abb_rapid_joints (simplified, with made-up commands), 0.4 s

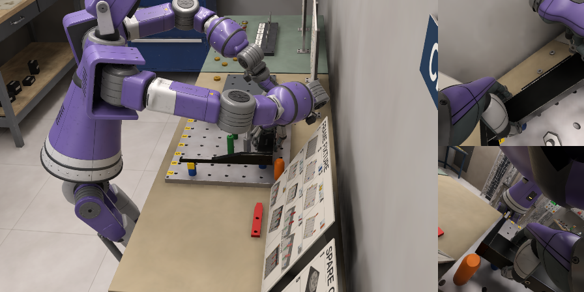R joints 92 36 -85 56 118 -111 -127, 451 -229 74, -14 8 -99, -86 48 16, 42, tips 15 21 124, 23 78 125, 7 78 126, -10 43 56. L joints 113 10 -116 78 81 -46 47, 549 -54 74, -15 9 -99, -86 48 17, 42, tips 15 -16 125, 24 -74 125, 7 -74 125, -11 -43 56. Torso joints 496. Base. Camera -97 -1377 924, 27 79 -55, 93 -35 -6
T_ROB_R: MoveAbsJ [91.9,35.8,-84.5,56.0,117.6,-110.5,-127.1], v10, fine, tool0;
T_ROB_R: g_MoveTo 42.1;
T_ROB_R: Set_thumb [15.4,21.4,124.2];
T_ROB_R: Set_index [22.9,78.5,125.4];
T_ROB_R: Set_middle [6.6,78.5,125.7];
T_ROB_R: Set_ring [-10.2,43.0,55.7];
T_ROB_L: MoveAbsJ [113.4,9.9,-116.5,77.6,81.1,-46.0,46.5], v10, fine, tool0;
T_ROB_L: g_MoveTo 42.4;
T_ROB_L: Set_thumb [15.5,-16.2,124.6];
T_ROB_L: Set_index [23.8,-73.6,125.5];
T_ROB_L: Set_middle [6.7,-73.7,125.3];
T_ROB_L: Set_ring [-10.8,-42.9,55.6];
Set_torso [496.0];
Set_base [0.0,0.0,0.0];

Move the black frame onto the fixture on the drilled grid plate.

T_ROB_R: MoveAbsJ [90.8,34.6,-84.5,53.3,116.8,-110.6,-128.9], v30, fine, tool0;
T_ROB_R: g_MoveTo 27.5;
T_ROB_R: Set_thumb [21.0,63.5,107.1];
T_ROB_R: Set_index [20.9,54.5,119.5];
T_ROB_R: Set_middle [5.4,57.1,118.0];
T_ROB_R: Set_ring [-10.2,42.2,56.5];
T_ROB_L: MoveAbsJ [111.6,9.1,-116.5,75.7,80.7,-45.5,45.9], v30, fine, tool0;
T_ROB_L: g_MoveTo 27.9;
T_ROB_L: Set_thumb [20.0,-62.0,107.5];
T_ROB_L: Set_index [21.1,-49.6,118.4];
T_ROB_L: Set_middle [5.5,-50.7,116.3];
T_ROB_L: Set_ring [-10.8,-42.9,55.5];
Set_base [-0.1,0.1,0.0];
